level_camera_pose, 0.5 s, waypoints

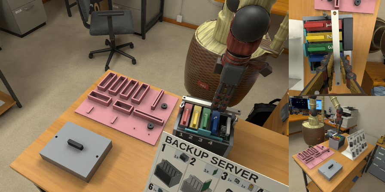R 252 523 469, 1 100 -1, 33 0 94, 15. Camera 737, 1 72 69, 100 -2 0
R563631367501600499533500594015

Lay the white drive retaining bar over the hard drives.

R563631368501600499533500594000
